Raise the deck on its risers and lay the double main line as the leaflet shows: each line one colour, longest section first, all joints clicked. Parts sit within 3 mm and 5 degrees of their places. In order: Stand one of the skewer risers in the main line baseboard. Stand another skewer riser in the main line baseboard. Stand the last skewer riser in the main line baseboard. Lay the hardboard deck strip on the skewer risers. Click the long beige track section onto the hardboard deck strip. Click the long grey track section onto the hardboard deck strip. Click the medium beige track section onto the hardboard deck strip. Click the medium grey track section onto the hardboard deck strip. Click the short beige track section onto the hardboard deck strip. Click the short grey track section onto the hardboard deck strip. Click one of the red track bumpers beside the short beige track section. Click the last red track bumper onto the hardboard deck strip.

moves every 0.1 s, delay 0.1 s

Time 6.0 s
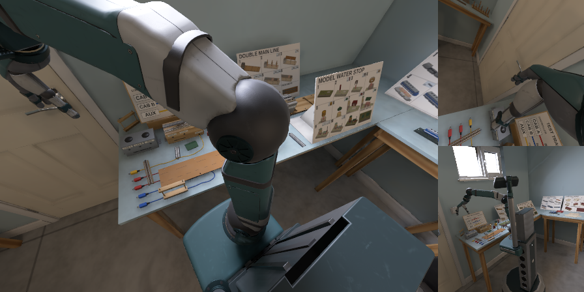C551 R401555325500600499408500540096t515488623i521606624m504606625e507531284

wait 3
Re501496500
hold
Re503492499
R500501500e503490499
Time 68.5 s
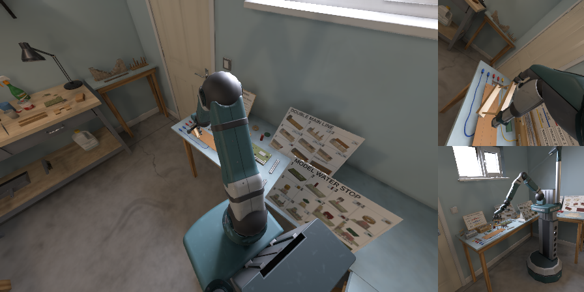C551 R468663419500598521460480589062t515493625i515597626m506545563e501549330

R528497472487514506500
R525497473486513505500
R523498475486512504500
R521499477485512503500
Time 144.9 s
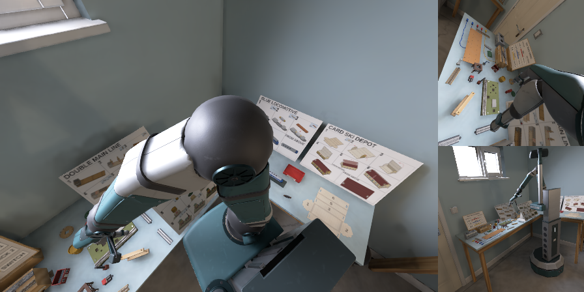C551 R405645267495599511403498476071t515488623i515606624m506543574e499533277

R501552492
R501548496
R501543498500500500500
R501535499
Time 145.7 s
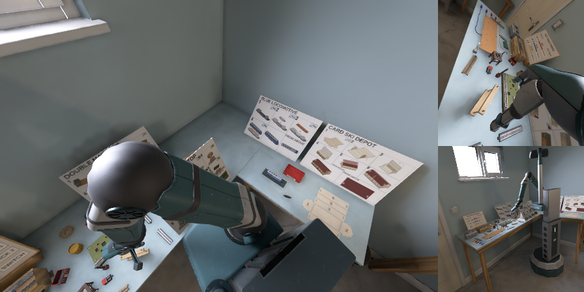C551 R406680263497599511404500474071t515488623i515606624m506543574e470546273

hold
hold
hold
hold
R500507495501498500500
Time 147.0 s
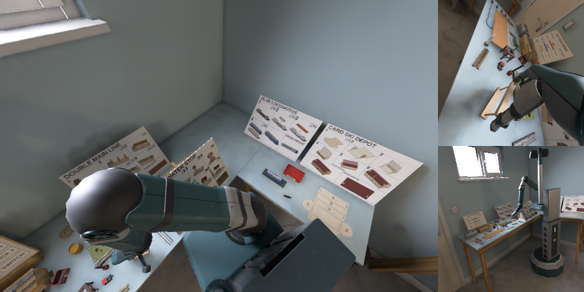C551 R406696260496599513405500468071t515488623i515606624m506543574e457558270

hold
hold
Rt500510501i500496501
hold
Rt500509501i500495501
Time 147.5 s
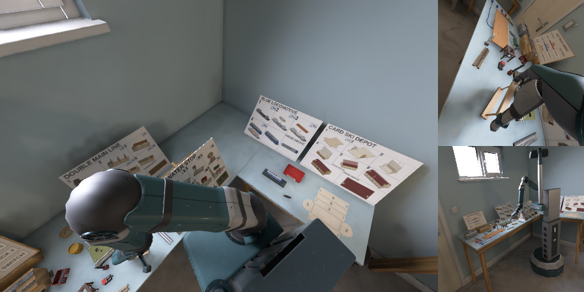C551 R405697260496599513405500468069t515490623i515604624m506543574e456559270

Rt500502500i500496501
Rt500508502i500489503m500500499
Rt500516502i500482503m500500497
R500499500t501522502i501478503
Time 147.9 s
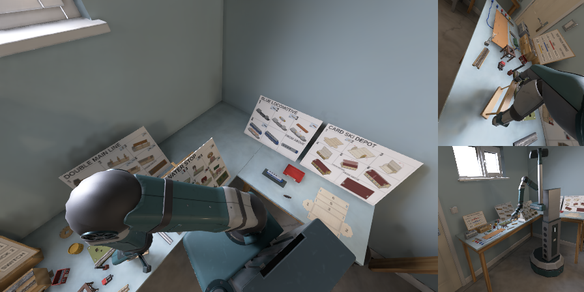C551 R405697260496599513405500468061t515495624i515600625m506543574e456559270

R500498500m500500497
R500495500i501481502m500500497
R501491500i500482502m500500497
R501487500m500500497
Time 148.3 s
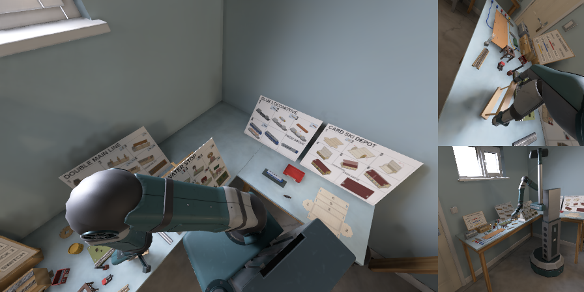C551 R405696260496599512405500468060t516496624i515598626m506543570e457558270

R500484500
R500483500m500500497
R500486500
R500489500t500522501m500500497
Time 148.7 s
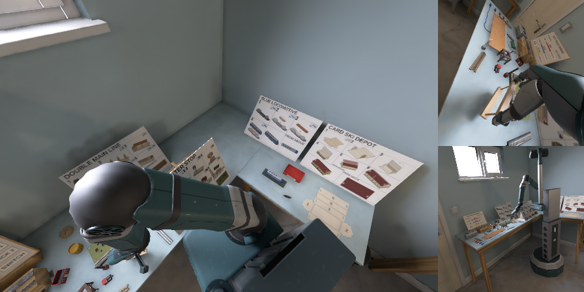C551 R406689260496599512405500468060t516496624i515598626m506543567e461553270

hold
R500498500
Rm500501498
hold
R500498501
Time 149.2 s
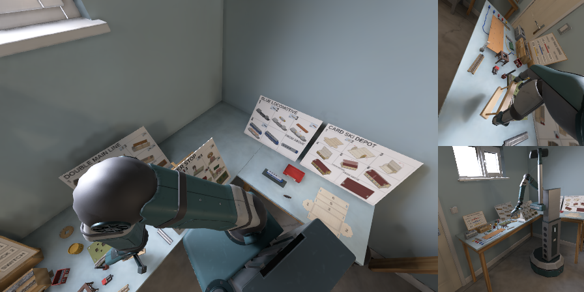C551 R405687260496599512405500468059t515496624i515598625m506544564e464551271

R499490502500501499500
R497480503499503499500
R493471507497506498500
R488467513496510496500
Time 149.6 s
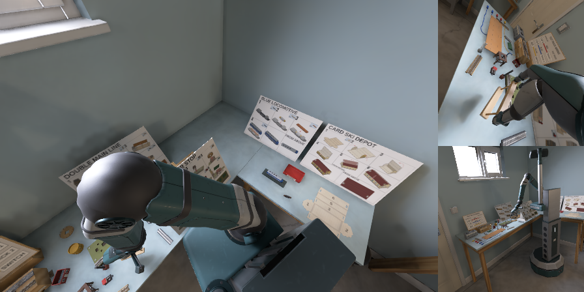C551 R405681261497599511404501471060t515497624i515598625m506544563e469546272

R484469518495514494500
R483474522494516493500
R483479524494517493500
R484483525494517494500
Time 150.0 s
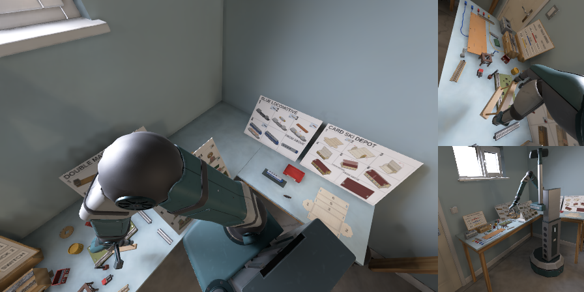C551 R399670267506600504401506488060t515497624i515598625m506544563e474543276

R485486525494517494500
R487488526494517494500
R488490527494517494500
R489491527494517495500
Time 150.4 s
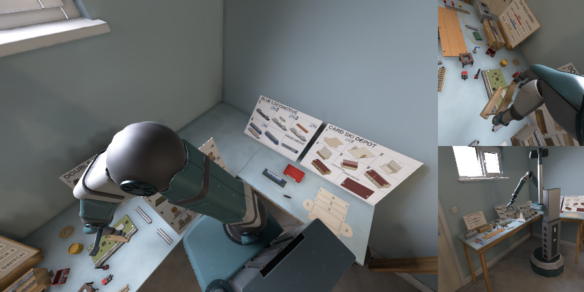C551 R393663277515599492402516512060t515497624i515598625m506544563e474543280

R490492528494518495500
R491492528495518495500
R493493528495517495500
R494494528495517495500
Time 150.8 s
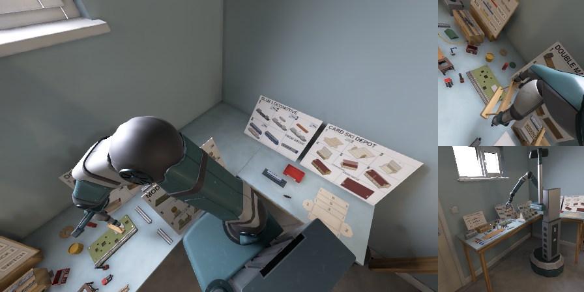C551 R389659288519596477411526538060t515497624i515598625m506544563e472544285

R495495529495518495500
R496496529495518495500
R497496529495517495500
R497496529495517495500
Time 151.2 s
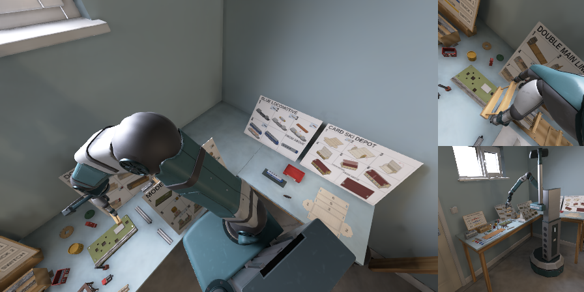C551 R387657298519592466424535555060t515497624i515598625m506544563e471546289

R499497529495518495500
R500497528495518495500
R501497529496518495500
R501497529496518495500
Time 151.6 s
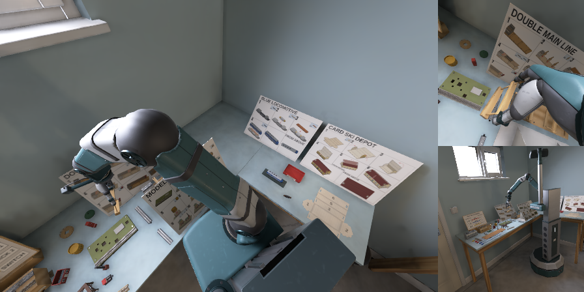C551 R386656310515588455444545570060t515497624i515598625m506544563e469548294

R502498529496518495500
R504499528496518495500
R505499528496518495500
R506498528497518495500
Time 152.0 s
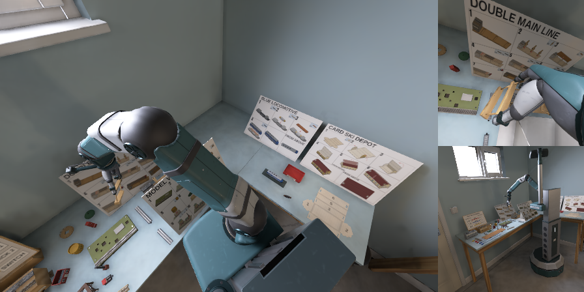C551 R387655321508584447468553579060t515497624i515598625m506544563e467551299

R506499527497518495500
R507499527497518495500
R508500527497518495500
R509500527497518495500
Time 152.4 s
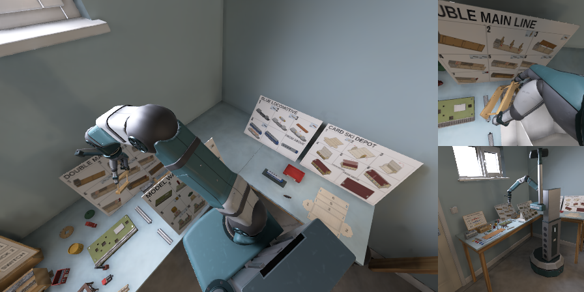C551 R390654334498581441497559581060t515497624i515598625m506544563e466555307

R510500526497518495500
R510500524498517495500
R506500515499510497500
R502500505
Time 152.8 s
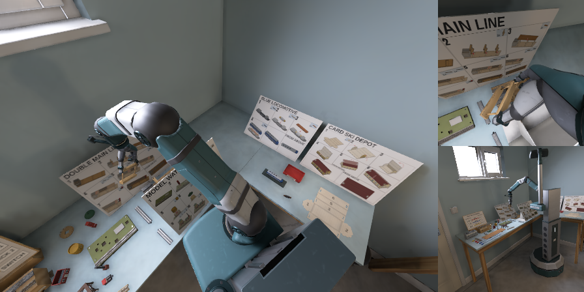C551 R393654344489579440519561577060t515497624i515598625m506544563e466557311

hold
hold
R506500510499508498500
R511501521498515495500
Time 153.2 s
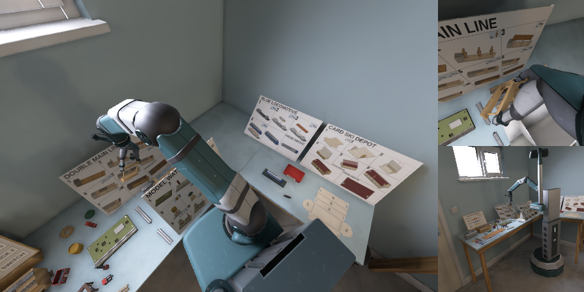C551 R393654345488579440522561576060t515497624i515598625m506544563e466557312

R514501526498518494500
R514501524498518494500
R515501523498518494500
R515501523498518494500
